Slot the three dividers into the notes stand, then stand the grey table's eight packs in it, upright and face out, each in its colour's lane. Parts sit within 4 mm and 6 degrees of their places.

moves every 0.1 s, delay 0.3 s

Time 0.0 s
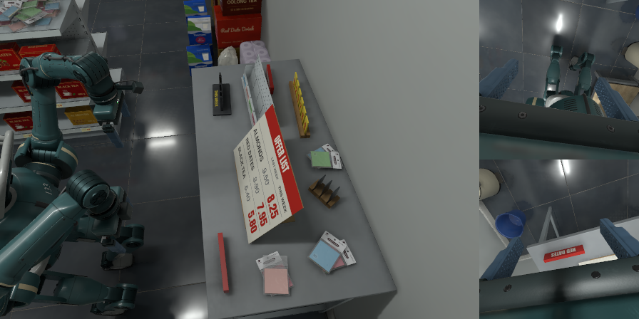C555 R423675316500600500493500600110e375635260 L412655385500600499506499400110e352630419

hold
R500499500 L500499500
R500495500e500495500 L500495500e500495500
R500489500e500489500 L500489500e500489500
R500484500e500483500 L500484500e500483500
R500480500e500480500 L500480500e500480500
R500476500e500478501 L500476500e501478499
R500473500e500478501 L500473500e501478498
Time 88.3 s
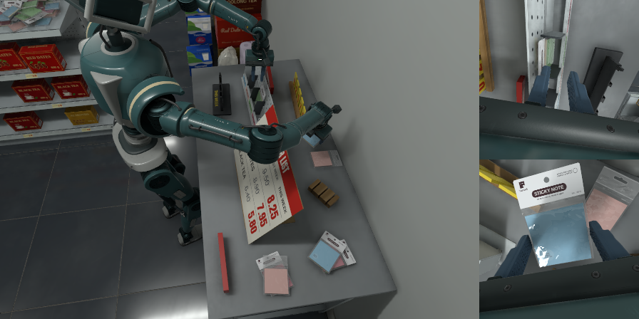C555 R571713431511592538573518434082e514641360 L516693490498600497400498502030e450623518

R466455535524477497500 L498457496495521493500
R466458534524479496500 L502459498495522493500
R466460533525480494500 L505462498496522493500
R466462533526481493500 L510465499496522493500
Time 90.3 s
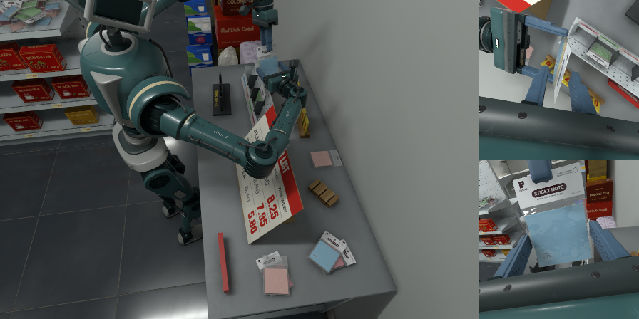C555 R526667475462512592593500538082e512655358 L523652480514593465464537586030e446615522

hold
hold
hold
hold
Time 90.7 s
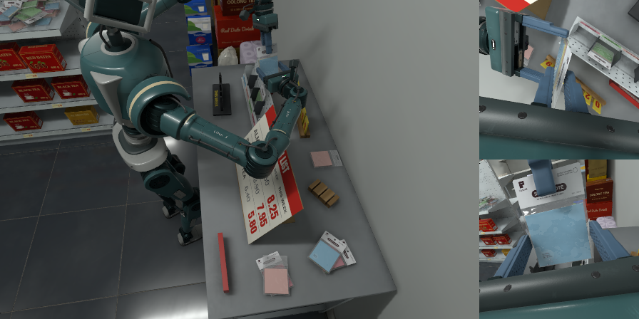C555 R526667475462512592593500538082e512655358 L524654479515593465465538586012e446617522

hold
hold
R500500500500500500516
hold
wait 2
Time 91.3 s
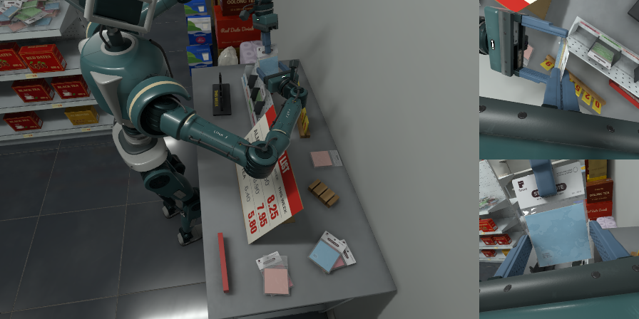C555 R526667474462512592593500538082e512655358 L524654479515593465465538586001e446617522

R501499498
R503497494
R510497488498502501500 L499501502500502500500
R521498482495506502500 L497504504501505500500
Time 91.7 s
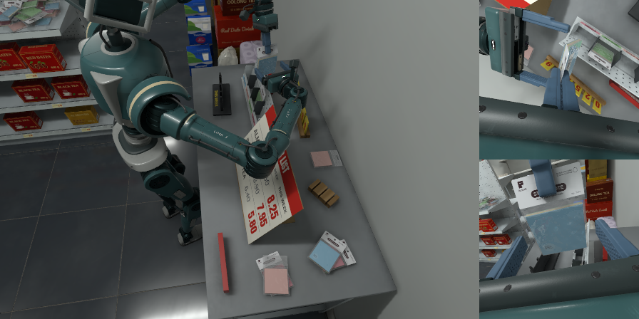C555 R526667474462512592593500538098e512655358 L524654479515593465465538586001e446617522

R534502478491512504500 L494508509502510499500
R545508477488517507500 L490513514503516498500
R551517477484522510500 L486518520504524496500
R552525476482525511500 L481523524505530496500
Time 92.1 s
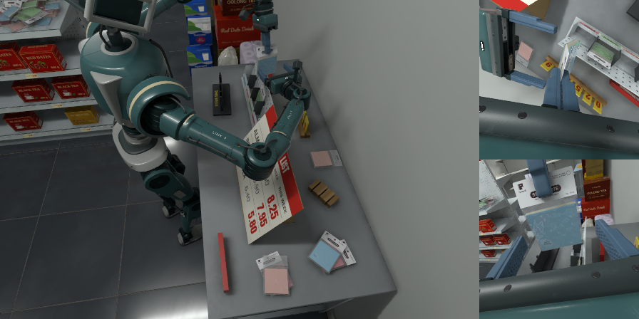C555 R531666470466514593594503534098e511653355 L523655480514593465467537587001e446617523

R548531475480527511500 L477526527505534496500
R543536473480527511500 L475526527506535495500
R537540472480528512500 L475526526506535495500
R531544471479528512500 L476525525506533495500
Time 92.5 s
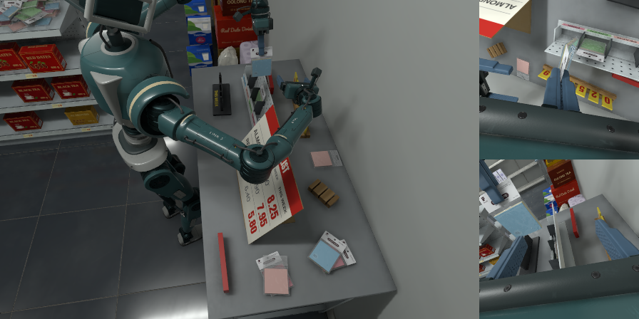C555 R551672460490532594598519503098e509649350 L518662487507594467498533594001e444621529

R526547470479528512500 L478524525505532496500
R523548470479527512500e507482513 L480524526505532496500
R521549469480528512500e510480519 L482525529506533496500
R520548468479528511500e512489523 L485526532506534495500
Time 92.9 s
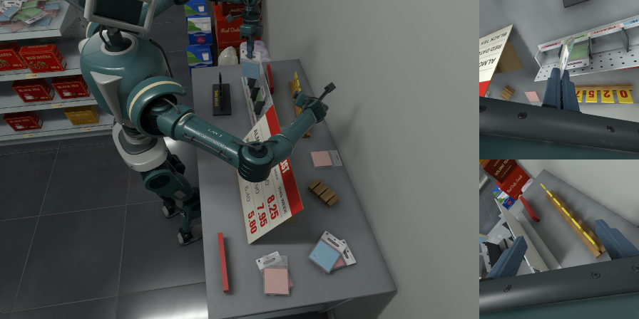C555 R567689448518558579586530459098e508643349 L507673498499597474546523586001e438626539

R519548467479528512500e514499528 L488527535506535495500
R519547468480527512500e515508532 L493526538506535495500
R518542471481525510500e514514533 L498525538506533496500
R516535475484522509500e512513534 L502522537505529496500
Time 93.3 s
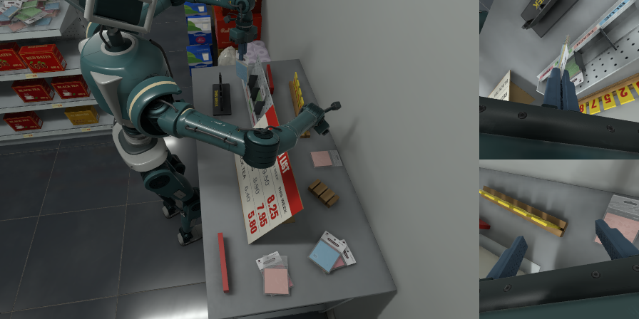C555 R576708435532581549558524422098e512637356 L499684510495599484582513556001e433631545

R513526481487517507500e510511531 L505518533504525496500
R508517487491511505500 L506515529503520497500
R504509494495506503500 L506511522503515498500
L504508516502510498500
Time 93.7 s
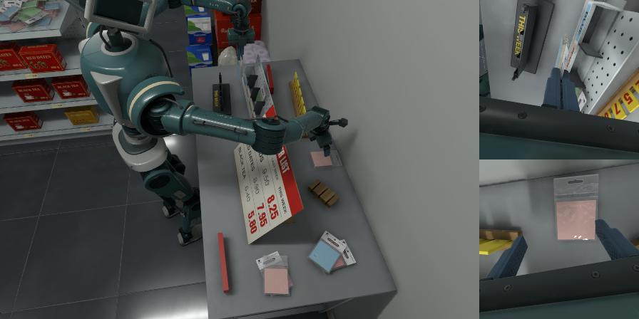C555 R584726423530594514523507403098e517642369 L498694526496600494599505513001e428636550

L503504509501506499500
R500500500
L501500500501501500500
hold
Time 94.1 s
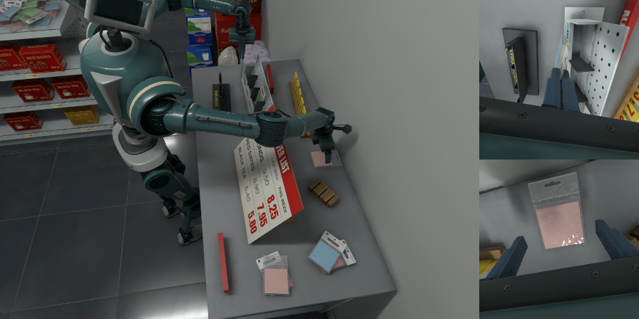C555 R586731420526597503512500401098e519644376 L500699535499600498599501490001e428639550

hold
R500503500 L502501500
R501508500500501500500 L505502501
R502514500 L510505503500500499500
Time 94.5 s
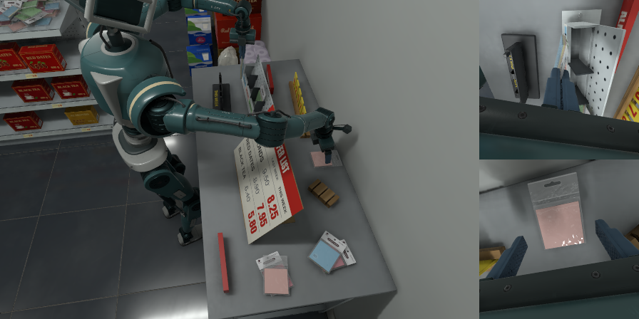C555 R586731419526597503512500401098e519644376 L501700537499600499599501487001e428639550

R502518500501502500500 L514507504
R502520500 L515509504500498500500
R502519500500501500500 L515510504500496500500
R501516500 L514512504500492500500
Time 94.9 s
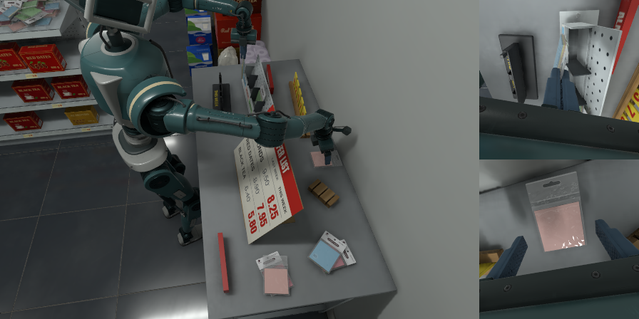C555 R586734420526597503511500401098e519646377 L503701537499600499599501487001e430640549

R500513500 L513512503500489500500
R500509500 L511512501500486500500
R500506500 L509513500500486501500
R500503500 L507514500500490503500
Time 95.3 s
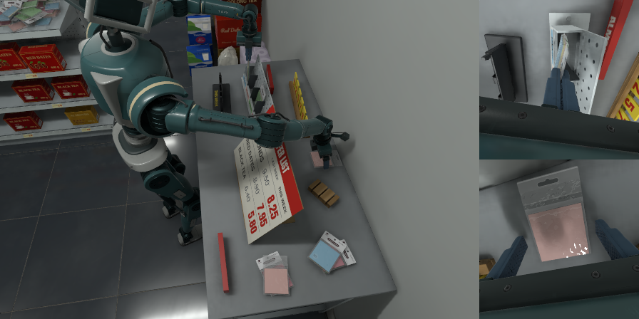C555 R587742419526597502509500400098e519651380 L509705539499600499600501493001e435643544

L506514500500495504500
L503513500500498503500
L501510501500499502500
L500507501
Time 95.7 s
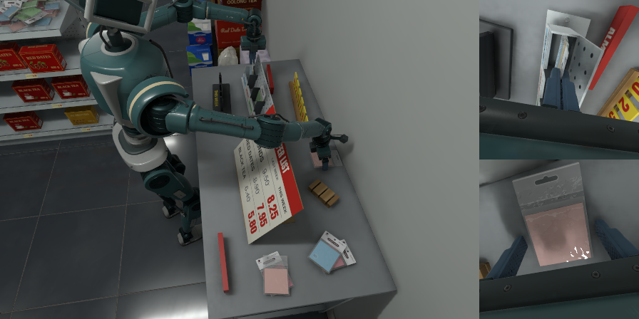C555 R587744419526597503509500400098e519653381 L512710539498600499599502510001e440646539

L500504500500500501500
hold
hold
hold
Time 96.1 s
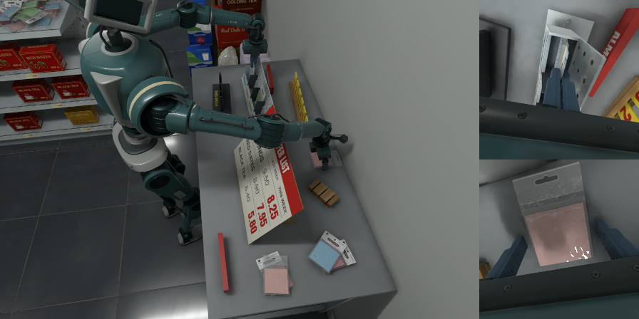C555 R587744419526597502510500400098e519653381 L514715540494600498599506514001e443649535

R500500500500500500470
hold
hold
hold
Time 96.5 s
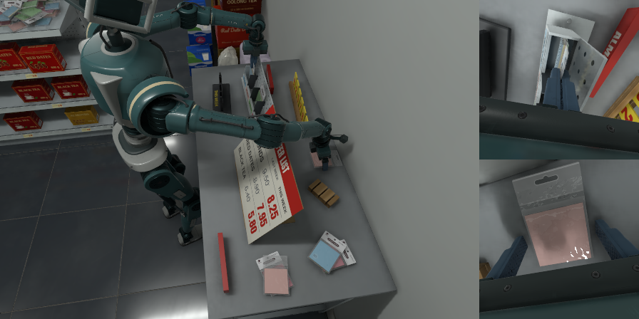C555 R587744419526597503509500400098e519653381 L514716540493600498599507514001e444649534

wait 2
R500499500
R500496500
R499490500
R497482500 L500500500
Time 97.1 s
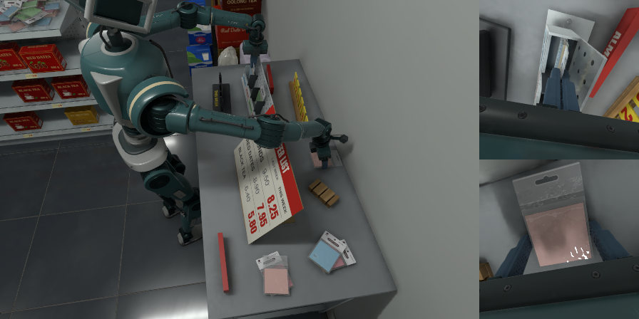C555 R587744419526597503509500400082e519653381 L514715540493600498599507514001e444649534

R494475500
R492470499
R492472499
R494479500
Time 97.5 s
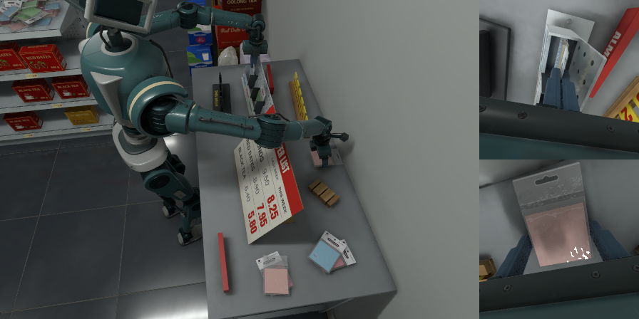C555 R587742419526597502510500400082e519650379 L514716540493600498599507514001e444649534

R497488500
R499495500
hold
hold
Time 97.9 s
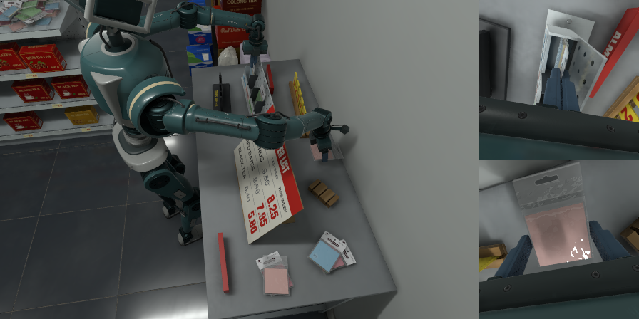C555 R584730419526597503509500400082e519643373 L514716540493600498599507514001e444649534

L500500500500500500513
hold
hold
hold
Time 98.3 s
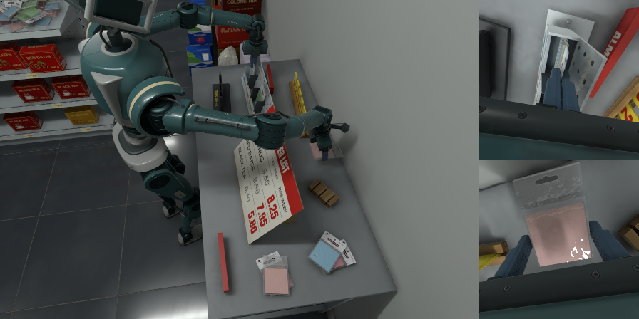C555 R583728419526597503509500400082e518643373 L514716540493600498599507514001e444649534

R499499501 L500499500
R497495504501498500500 L500496500
R494489508503494501500 L500491500
R489479515506488502500 L499483499500498500500
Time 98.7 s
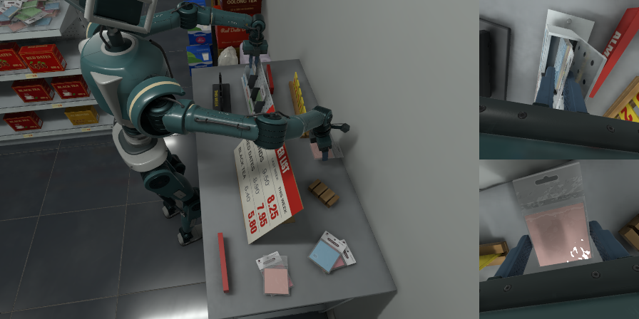C555 R583728419526597503509500400082e518643373 L514716540493600498599507514014e444649534

R482470523509483504500e494488484 L498476497500496500500
R476463529511480504500e494486484 L493470492499491501500
R471461531512479503500 L488467487497486502517
R465459533513478502500 L484466484496481502500
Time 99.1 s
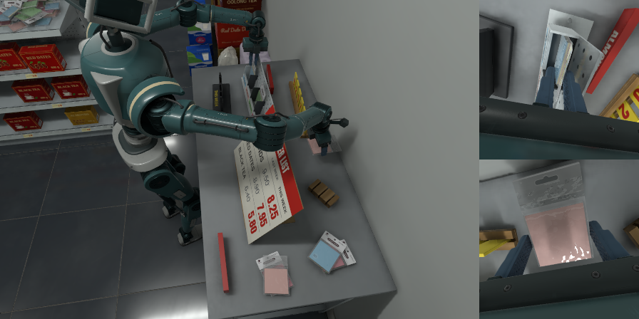C555 R581724423524597509518504402082e518641370 L514712539493600498599507514014e443647535

R461459533513478502500 L481466481496478502500
R459460533513479501500 L479466479496476503500
R459463532512481500500 L479466478496476503500e482480514
R457464532513482499500 L480466478495476503500
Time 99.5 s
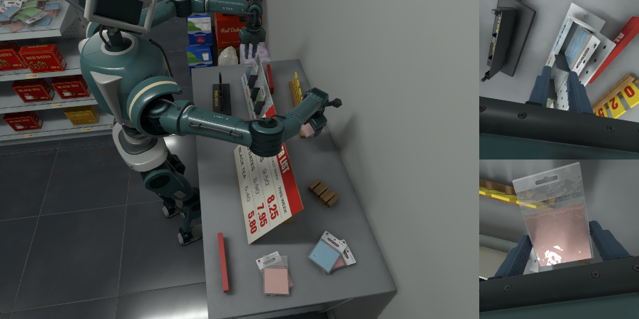C555 R567706437513593533549523416082e515636362 L508697534492599493593510536029e439640540

R454464532514481498500 L480466479495476503500
R452466531514482497500 L480467479495476503500
R452469529514483497500e496497493 L480468478496476503500
R451472528515483497500e497498495 L481470477496476503500
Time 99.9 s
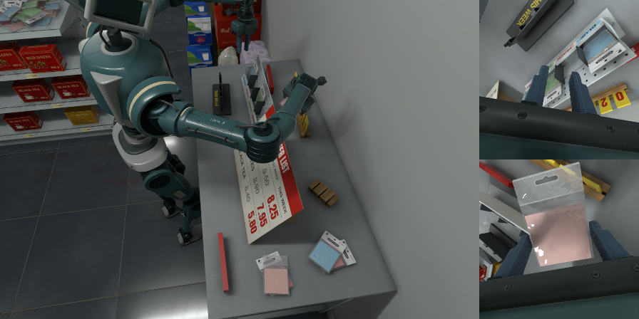C555 R549690450502586552570536438082e512635357 L500683524493599484575516565031e431632547

R450474528516483496500 L481473476495476503500
R446477528518483494500 L482477475495476503500
R443480527520482493500 L483479475496476503500
R443487523522482492500 L484481475496477503500
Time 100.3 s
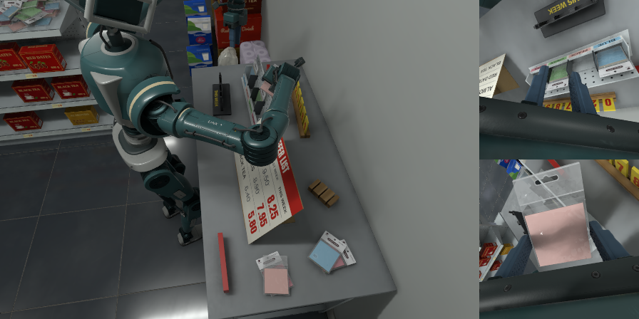C555 R529677463491573568585542466082e511634354 L492670515497597477548522585031e424626551

R445494519523483491500 L484482476496478503500
R448504514524485490500 L484482476496478503500e486485502
R451512510525486489500 L483482475496477503500
R460518504522488490500e498532499 L484483476496478503500
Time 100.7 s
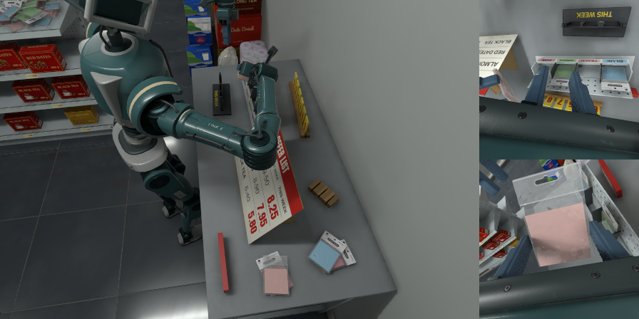C555 R506670473479553582593536501082e511637353 L485661505502596471516529594031e418622553

R471522500519490492500e495537497 L485485479496480502500
R479524497516492493500 L487490481496482502500
R482525495515494493500 L489497482497485502500
R486523494512496494500e483540493 L493508482498489502500
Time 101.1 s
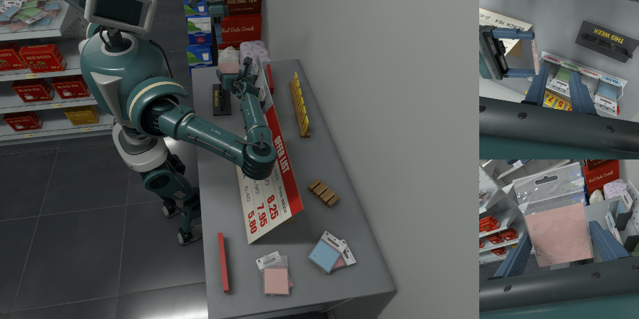C555 R487675477468529590595517528082e510648353 L478654495509594467485534593031e413616554

R491517496509497496500 L498520484499493501500
R495510498505498497500 L502528486
L504531488500499500500
L505529489
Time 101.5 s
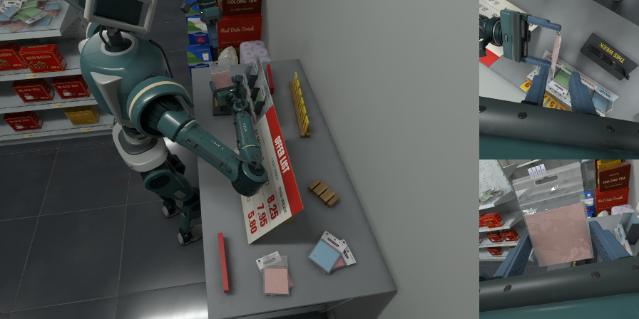C555 R480685475463514592593503537082e505666350 L474654487513593466466537587031e410612553

L504525490
L503521492
L502518493
L502514495
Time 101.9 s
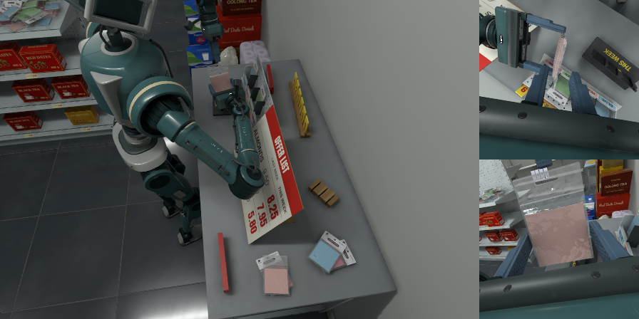C555 R479687474462512592593500538082e503670349 L476667482514593466464537586031e414616553

L502509497
L501505498500500500469
hold
hold
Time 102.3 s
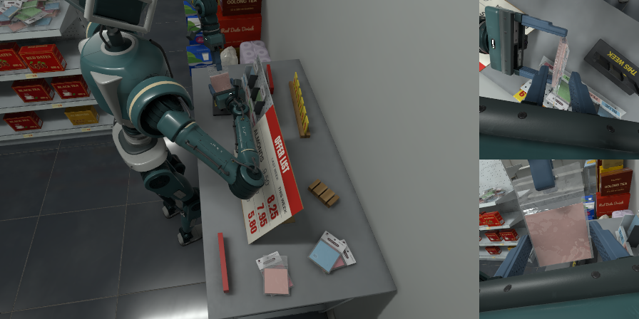C555 R479687474462512592593500538082e503670349 L477673479514593466465537586031e418618552

hold
hold
hold
hold
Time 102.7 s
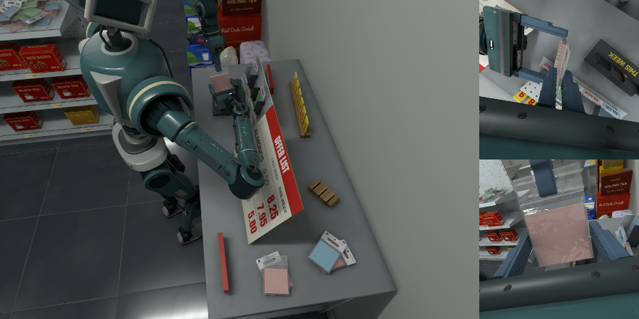C555 R479687474462512592593500538082e503670349 L477674479514593466465537586005e418619552

hold
B500499499
B500495493
B499490485
B497483477
B496477470
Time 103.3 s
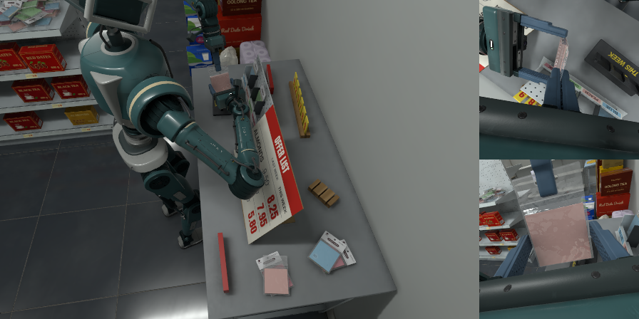C555 R479687474462512592593500538082e503670349 L477674479514593466465537586000e418619552

B496472463
B496469458
B495466454
B494464451
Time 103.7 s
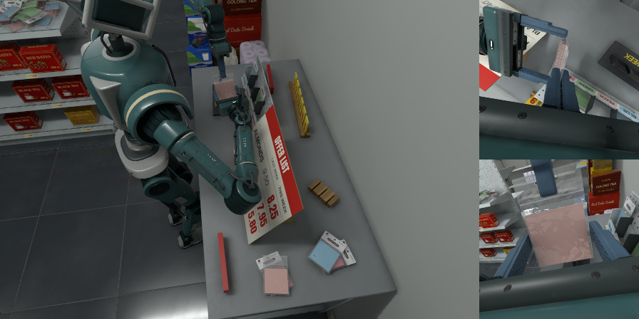C555 R485687461469512594595500531082e500670337 L483674466511593465471537588000e428619545

B494464449
B494464450
B494465452
B495467456
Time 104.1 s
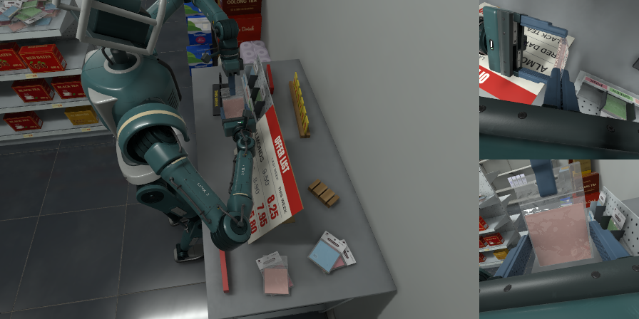C555 R494687436482512598598500518082e492670312 L493674441506593464483537592000e448619527

B495471460
L500500501 B496476466
B497481473
B499486481
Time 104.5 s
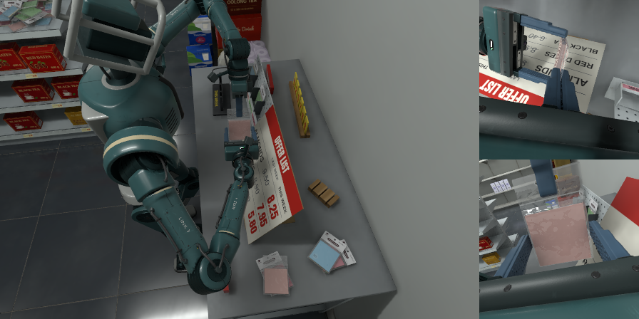C555 R499687410496512599600500504082e480670287 L498674415502593464496536593000e466619506

B499492490
hold
hold
hold
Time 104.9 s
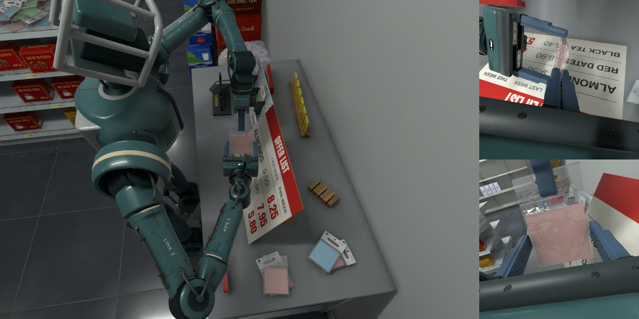C555 R500687396503512599600500497082e471670273 L500674401499593464503536593000e476619492

hold
hold
hold
hold
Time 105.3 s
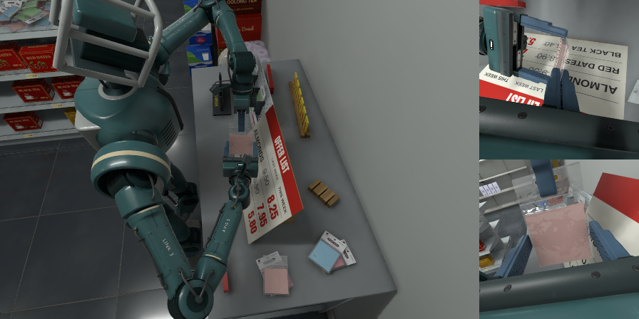C555 R500687396503512599600500497082e470670272 L499674401499593463503537593000e476619492

R500500500500500500516
hold
hold
hold
R500499498
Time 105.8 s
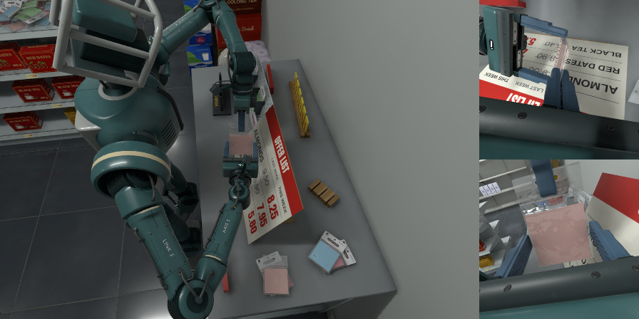C555 R500687396503512599600500497086e470670272 L500674401499593463503537593000e476619492

R500497494
R503493487499500500500 L500501502500501500500
R509486480497501501500 L500502507500503499500
R518478475495502502500 L500504517501507499500
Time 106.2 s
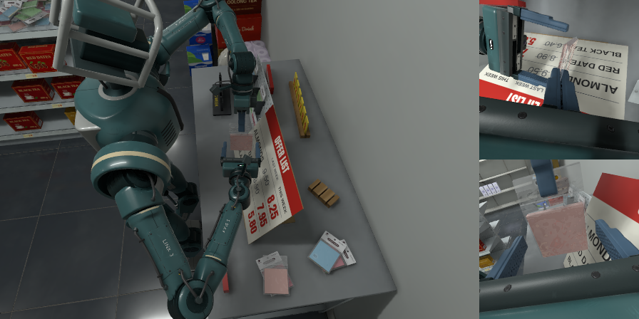C555 R500687396503512599600500497098e470670272 L500674401499593463503537593000e476619492

R527471472492503503500 L500506528502512498500
R535468471490504504500 L501509540503517497500
R540467473488505505500 L501512551504522496500
R542469473487506506500 L501513557504524495500
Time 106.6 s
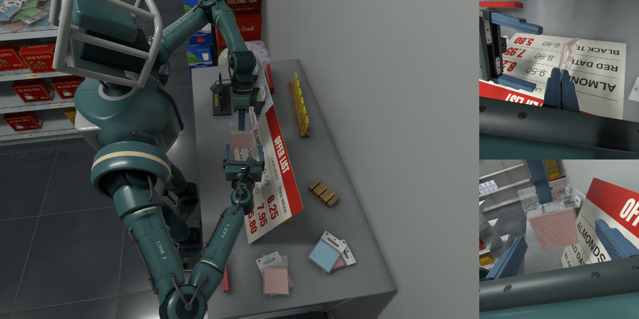C555 R504681388504516599600501495098e467663268 L500675404498593464508536593000e475620494

R545470470486506506500 L502513558504524495500
R547473467484507506500 L502513558504524495500e472511524
R548477464483507506500 L502514559504525495500e472509521
R549485462481508507500 L502514559504525495500
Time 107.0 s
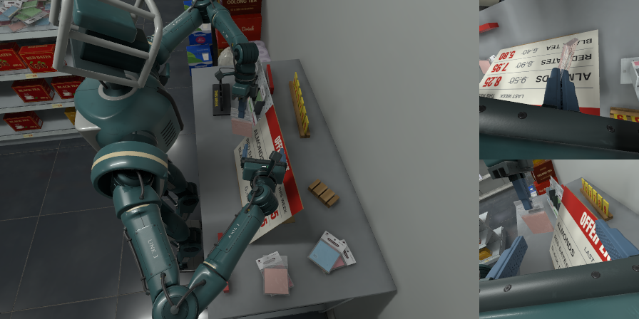C555 R520667376509533594599507488098e467651266 L500680424494595470536530588000e466627505

R549494460479509508500 L502513558505524496500
R548505459478509509500 L503513557505524496500
R545517458478509509500 L503513558504525495500
R541529459477510509500 L503514560504526495500
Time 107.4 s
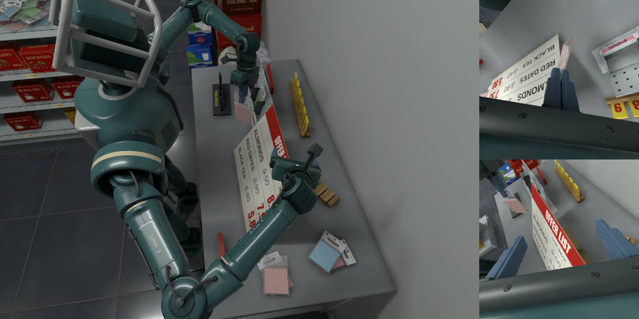C555 R537658363514552584597511477098e475645270 L500685445492597477563523574000e454631515

R535540461477509508500e521492520 L503513558505525495500
R529549464478508508500e518496519 L503513556505524495500
R523556467480508507500 L503513556504524495500e480504506
R518559472482507506500 L503512555504523495500
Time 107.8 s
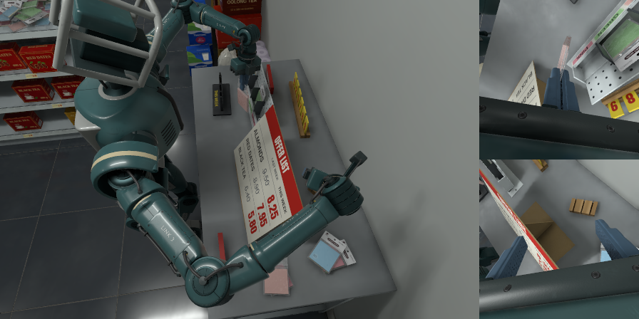C555 R556661346515577562591514461098e486640278 L501690470491599485586515549000e443636521

R513560476483506506500 L503509549504521496500
R509560479485506506500 L502510541503518497500
R506554482488505504500 L503508534503515497500
R504549485489504503500 L502506527502511497500
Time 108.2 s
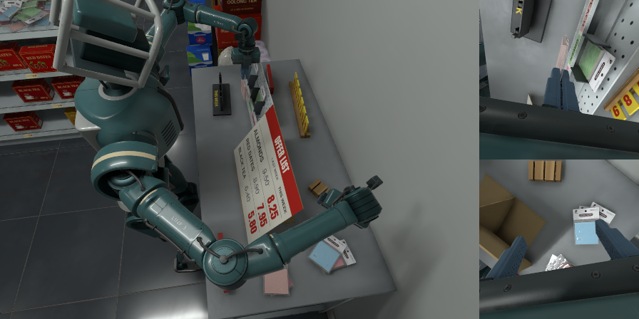C555 R567681331511593535584511446098e493640285 L502696494494600494598507517000e434638523

R502547487490503503500 L501503517502508498500
R502545489491503503500 L500502509
R502541489492503503500 L501501504
R501533491494503502500 L500500501500500500500
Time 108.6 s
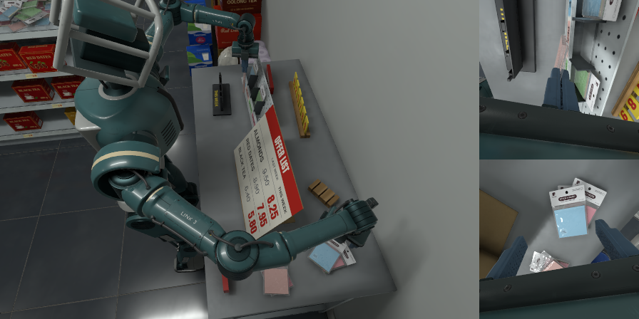C555 R571707321505599514578505437098e497646291 L503700511499600499600501491000e430640524

R500523494496502501500
R500512497497501501500
R500505499
R500501500500500500500
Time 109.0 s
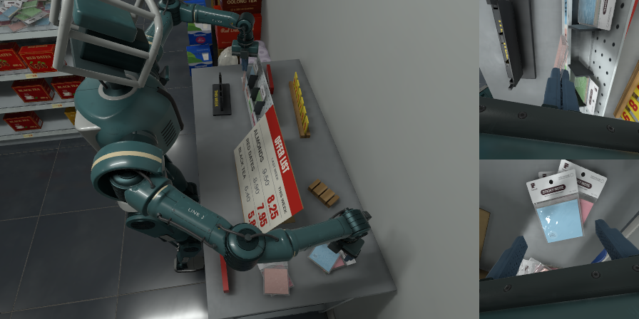C555 R572722317501600503575501434098e500653297 L503700514499600500599501488000e430640525

hold
hold
hold
R500503500 L503501500
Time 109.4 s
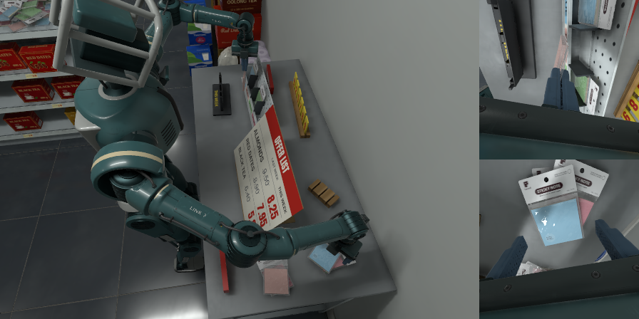C555 R572727316500600500574500433098e501654299 L503700514499600500599501487000e430640525

R499507499 L506502501
R497514498500499500500 L511505502
R496518497500498500500 L514507503
R496520498 L516509503499499500500
